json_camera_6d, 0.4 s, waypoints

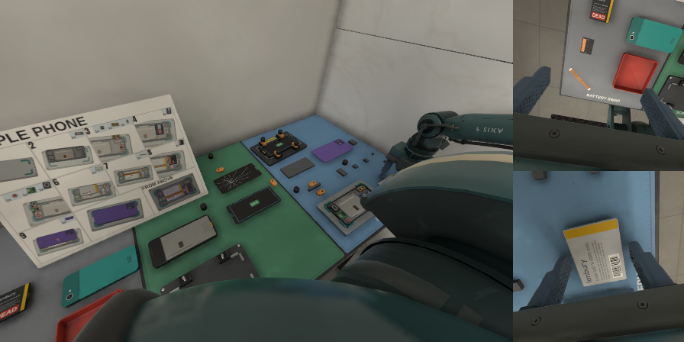R 442 36 617, 0 72 70, 54 59 -60, 71. L -449 132 166, 0 71 71, 85 -37 37, 110. Base. Head -32 45. Camera 483, 0 -71 -71
{"right": {"position": [0.442, 0.036, 0.617], "rotation": [0.844, -0.373, 0.385, 0.536, 0.591, -0.603], "gripper": 0.071}, "left": {"position": [-0.449, 0.132, 0.166], "rotation": [-0.527, -0.600, 0.602, 0.850, -0.372, 0.373], "gripper": 0.110}, "base": [0.000, 0.000, 0.000], "head": [-0.555, 0.784]}

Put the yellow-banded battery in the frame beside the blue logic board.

{"right": {"position": [0.441, 0.037, 0.616], "rotation": [0.849, -0.368, 0.379, 0.528, 0.595, -0.606], "gripper": 0.053}, "left": {"position": [-0.449, 0.132, 0.165], "rotation": [-0.527, -0.600, 0.602, 0.850, -0.372, 0.373], "gripper": 0.110}, "base": [-0.001, 0.000, 0.000], "head": [-0.552, 0.784]}
